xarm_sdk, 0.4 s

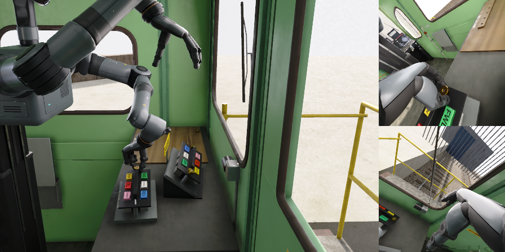R 562 -152 519, 0 0 -100, 100 0 0, 96, tips 17 -13 122, 29 106 123, 6 107 125, -18 107 121. L 385 49 83, 0 0 -100, 89 -46 -1, 11, tips 18 -27 123, 25 -65 125, 6 -45 64, -13 -42 57. Base. Camera 656 -1095 639, -5 95 -31, 100 6 1
right.set_servo_cartesian([561.7, -151.7, 518.5, -180.0, 0.0, 90.0])
right.set_gripper_position(850)
right.move_thumb(16.8, -12.7, 121.9)
right.move_index(29.1, 106.0, 123.5)
right.move_middle(5.6, 107.0, 124.6)
right.move_ring(-18.0, 106.8, 121.1)
left.set_servo_cartesian([384.7, 48.5, 82.9, -179.7, -0.1, 62.6])
left.set_gripper_position(101)
left.move_thumb(17.6, -26.9, 123.5)
left.move_index(25.2, -65.1, 124.8)
left.move_middle(5.6, -44.7, 64.0)
left.move_ring(-13.4, -41.8, 57.2)
base.move(0.0, 0.0, 0.0)

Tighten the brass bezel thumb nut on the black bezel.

right.set_servo_cartesian([561.5, -151.6, 518.7, -180.0, 0.0, 90.0])
left.set_servo_cartesian([386.0, 47.7, 82.9, -179.7, -0.2, 112.5])
left.set_gripper_position(142)
left.move_thumb(17.3, -23.1, 123.6)
left.move_index(25.2, -69.0, 124.5)
left.move_middle(5.6, -44.3, 64.6)
left.move_ring(-13.5, -41.1, 57.3)
